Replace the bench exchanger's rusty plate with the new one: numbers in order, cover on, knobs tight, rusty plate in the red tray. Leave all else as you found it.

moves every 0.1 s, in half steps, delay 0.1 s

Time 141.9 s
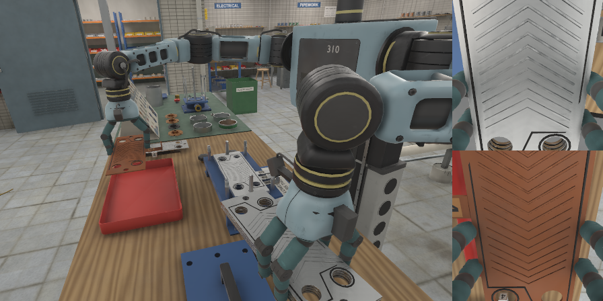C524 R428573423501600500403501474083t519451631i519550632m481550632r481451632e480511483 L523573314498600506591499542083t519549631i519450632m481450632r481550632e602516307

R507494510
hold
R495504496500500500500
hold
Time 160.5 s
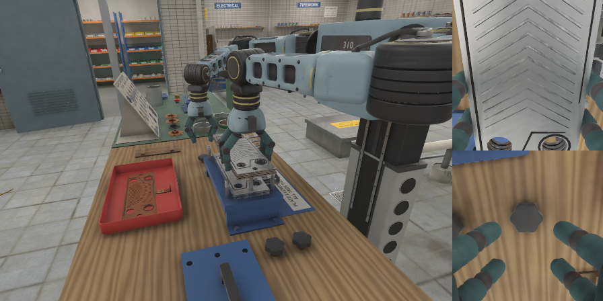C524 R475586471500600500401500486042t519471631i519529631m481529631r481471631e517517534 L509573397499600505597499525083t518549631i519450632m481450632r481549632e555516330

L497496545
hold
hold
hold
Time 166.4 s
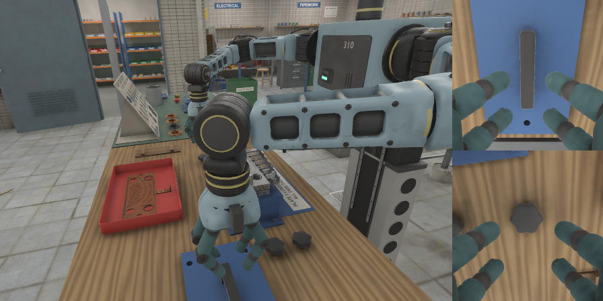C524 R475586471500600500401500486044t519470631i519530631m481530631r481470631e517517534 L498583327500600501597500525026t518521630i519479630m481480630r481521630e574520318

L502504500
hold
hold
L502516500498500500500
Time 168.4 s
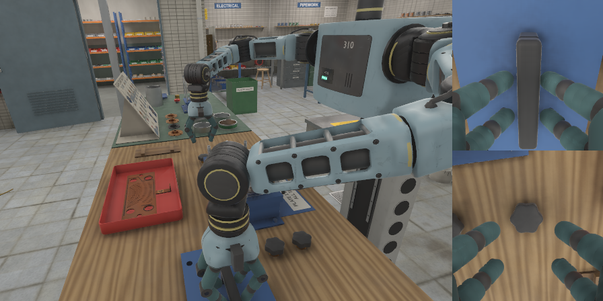C524 R475586471500600500401500486044t519470631i519530631m481530631r481470631e517517534 L498599326500600500597500525020t518517631i519481631m481481631r481519631e572524320

Lt500501500i500504500m500504500r500496500
Li500504500m500504500r500496500
Lt500499499i500499500m500499500r500501500
Lt500488496i500514494m500514494r500486494
Lt500479491i500527486m500527486r500472486
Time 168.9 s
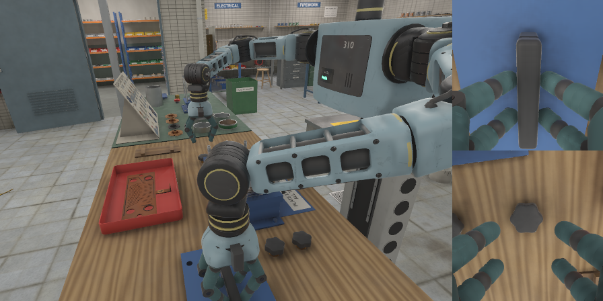C524 R475586471500600500401500486044t519470631i519530631m481530631r481470631e517517534 L498599326500600500597500525016t518517631i519484631m481484631r481517631e572524320

Lt500474486i500536477m500536477r500463476
L502496500m500534478r500465478
L502478500m500534478
L502458500t500476487
L502434500
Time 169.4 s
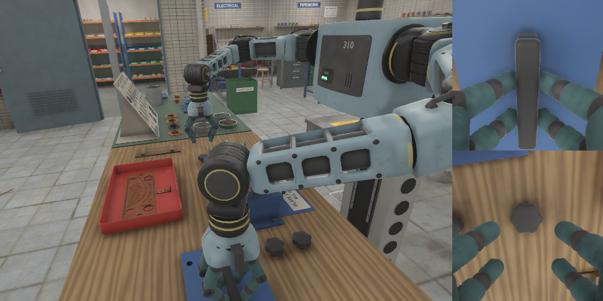C524 R475587471500600500401500486044t519470631i519530631m481530631r481470631e517517534 L498598326501600500597499525011t518513630i519486630m481486630r481514630e572524320

L501422504
L503426505
L503448505
hold
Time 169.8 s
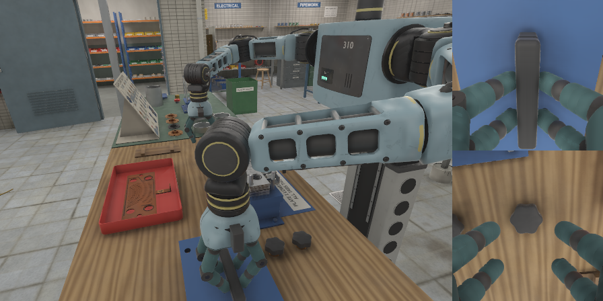C524 R476586470500600500401500486044t519470631i519530631m481530631r481470631e517517534 L498589326500600500597500525011t518513630i519486630m481486630r481514630e573521318

hold
hold
hold
L503466505
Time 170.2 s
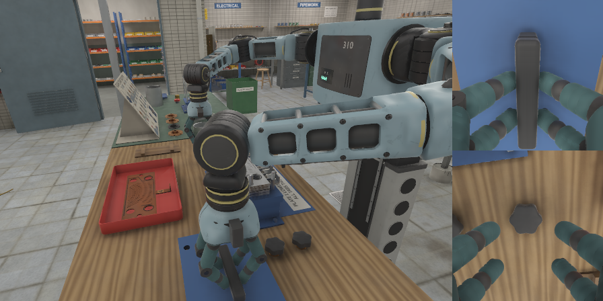C524 R475586470500600500401500486044t519470631i519530631m481530631r481470631e517517534 L498587326501600500597499525011t518513630i519486630m481486630r481514630e573520318

L503440505
L503398513
L506370526
L509368564
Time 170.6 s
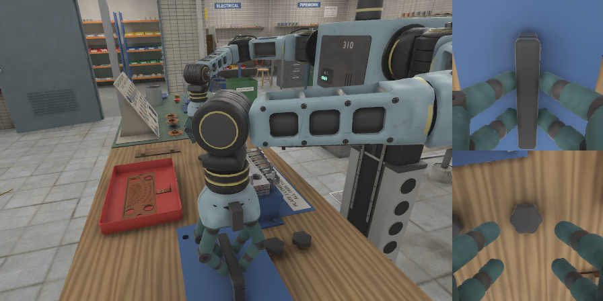C524 R475586470500600500401500486044t519470631i519530631m481530631r481470631e517517534 L498578327500600500597500525011t518513630i519486630m481486630r481514630e574518318

L511386606
L514422642e467474516
L515454664e457482522
L516478673e445492530
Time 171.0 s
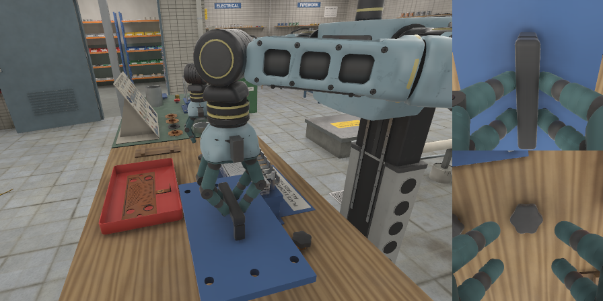C524 R475586470500600500401500486044t519470631i519530631m481530631r481470631e517517534 L499563343500600500597500525011t518513630i519486630m481486630r481514630e573513319

L517490678e437494538
L519496678e426494549
L519496678e421492559
Re497496495 L519494678e417494570
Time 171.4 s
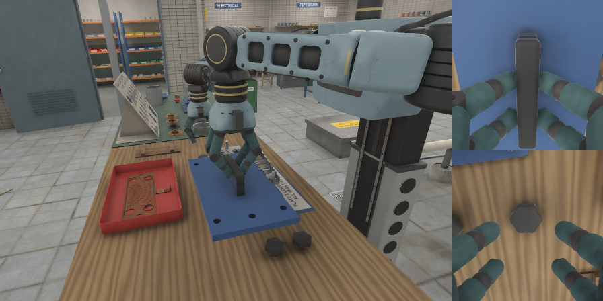C524 R475587471500600500401500486044t519470631i519530631m481530631r481470631e517517534 L501562370500600499597500525011t518513630i519486630m481486630r481514630e564512324

L519494678e417496578
L518494674e415496592
L518494667e422492598
L516494640e436496589
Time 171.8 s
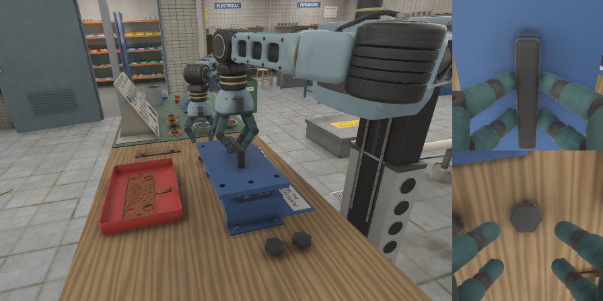C524 R475586471500600500401500486044t519470631i519530631m481530631r481470631e517516534 L503563398500600499597500525011t518513630i519486630m481486630r481514630e550511336

L515492607e456494569
L513492565e475496543
Le488496522
hold
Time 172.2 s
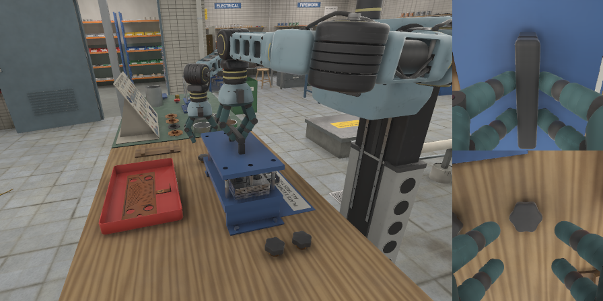C524 R475587471500600500401500486044t519470631i519530631m481530631r481470631e517516534 L504563415501600499597500525011t518513630i519486630m481486630r481514630e542510348

hold
hold
hold
hold
L506502501500500502500
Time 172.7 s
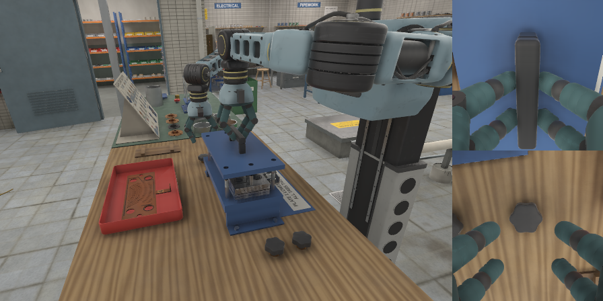C524 R475587471500600500401500486044t519470631i519530631m481530631r481470631e517517534 L504563415500600500597500525011t518513630i519486630m481486630r481514630e542510349

L506512500
L506518500
L506518500
L504520499
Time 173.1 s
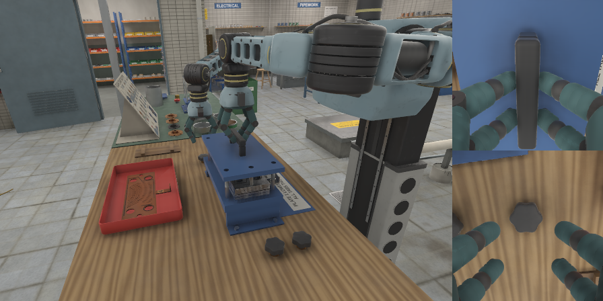C524 R475587471500600500401500486044t519470631i519530631m481530631r481470631e517517534 L505565416500600499597500525011t518513630i519486630m481486630r481514630e541511348

L504524499
L504526499
L504522499
L504512499
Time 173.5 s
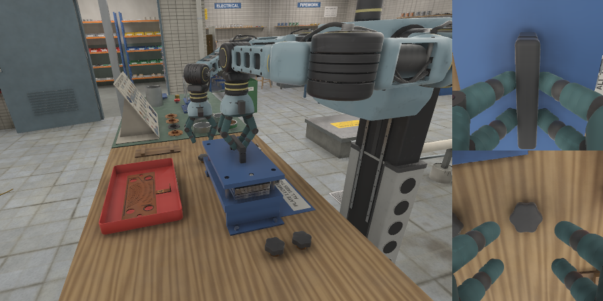C524 R475587471500600500401500486044t519470631i519530631m481530631r481470631e517517534 L505571416500600499597500525011t518513630i519486630m481486630r481514630e541514348

hold
hold
hold
L502500499t500487495i500519491m500519491r500481491
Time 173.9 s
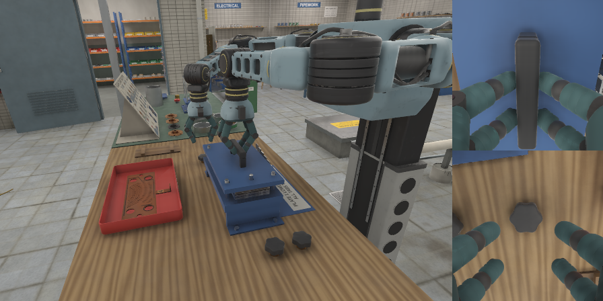C524 R475587471500600500401500486044t519470631i519530631m481530631r481470631e517517534 L505573416500600499597500525011t518513630i519486630m481486630r481514630e541515348

Lt500501500i500501500m500501500r500501500
Lt500502500i500498500m500498500r500502500
Lt500504500i500496500m500496500r500504500
Lt500505500i500495500m500495500r500505500
Lt500506500i500494500m500494500r500506500
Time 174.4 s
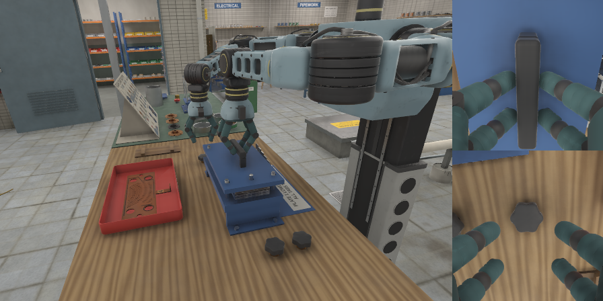C524 R475586471500600500401500486044t519470631i519530631m481530631r481470631e517517534 L505573416500600499597500525017t518516630i519483631m481483631r481517631e541515348

Li500496500m500496500r500504500
hold
L504488499t500508500i500491500m500491500r500509500
L504470499
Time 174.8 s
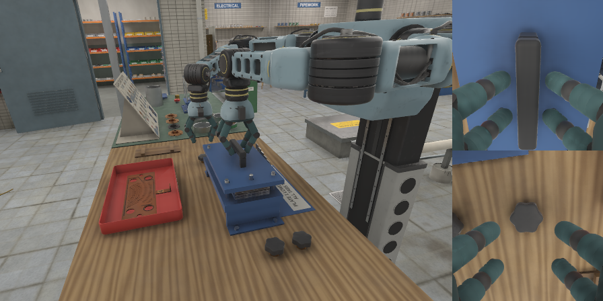C524 R475587471500600500401500486044t519470631i519530631m481530631r481470631e517517534 L505573416500600499597500525028t518522630i519478631m481478631r481522631e541515348

L509456488500482502500
L520450468500452502500
L538458439500420500500
L553474410500396500500
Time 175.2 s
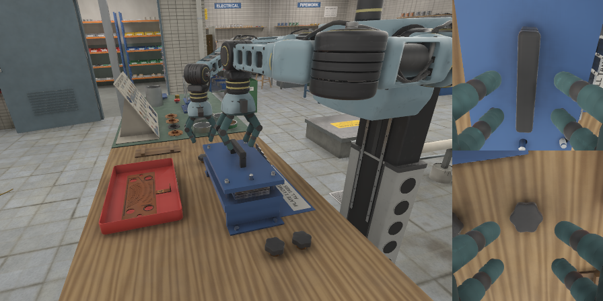C524 R475587471500600500401500486044t519470631i519530631m481530631r481470631e517517534 L506568414499600499594501533043t518529631i519470631m481470631r481530631e542512347

R503498497500500500500 L567488389500382500500
L571496380502376500500
R502498499 L574498376502374499500e606498405
L576500377500374498500e620498408
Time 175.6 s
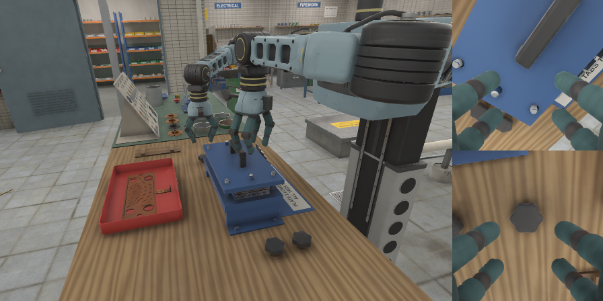C524 R475587471500600500401500486044t519470631i519530631m481530631r481470631e517517534 L515565398499600500558501581043t518529630i519470631m481470631r481530631e554511332

L576500377500374498500
L576500379500374498500
L575510381500376498500
L572528386499380498500
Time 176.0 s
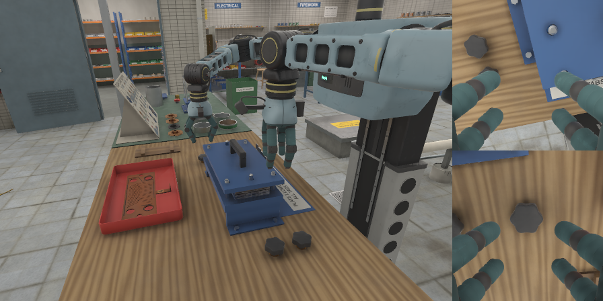C524 R475586471500600499401500486044t519470631i519530631m481530631r481470631e517517534 L526565379499600500492499600043t518529630i519470631m481470631r481530631e574512318

L559560405499402498500
L540594440499436498500
L522608470
L509598490
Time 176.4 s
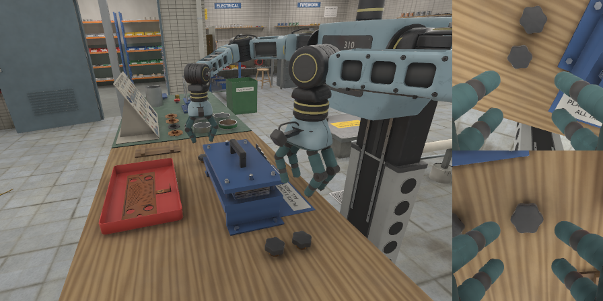C524 R476586471500600500401500486044t519470631i519530631m481530631r481470631e517517534 L536573363499600501440499580043t518529630i519470631m481470631r481530631e594515312

L505568497
L504538499
hold
L504504501
